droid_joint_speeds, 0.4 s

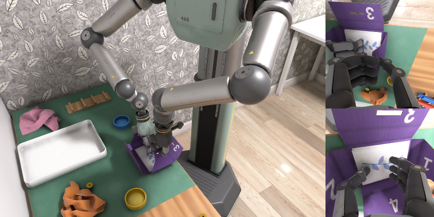R joints 47 41 -99 106 -37 -36 67, 359 -88 792, 13 27 -95, 40 86 30, 45, tips 0 -32 145, 23 31 146, 0 31 146, -23 30 146. L joints 78 16 -115 98 -56 -12 55, 408 14 877, -5 -12 -99, 42 90 -13, 0, tips 0 0 145, 23 -11 108, 0 -11 108, -23 -11 108. Torso joints 885. Base. Camera 982 449 1705, -62 -45 -64, -58 82 -2

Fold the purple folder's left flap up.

[0.00, 0.00, 0.00, 0.00, 0.00, 0.00, 0.00, 0.61, 0.000, 0.000, 0.000, 0.000, 0.000, 0.000, 0.000, 0.000, 0.000, 0.000, 0.000, 0.000, -0.04, -0.17, 0.00, -0.06, -0.07, -0.07, 0.12, 1.00, 0.000, 0.000, 0.000, 0.000, 0.000, 0.000, 0.000, 0.000, 0.000, 0.000, 0.000, 0.000, 0.000, 0.000, 0.000, 0.000]
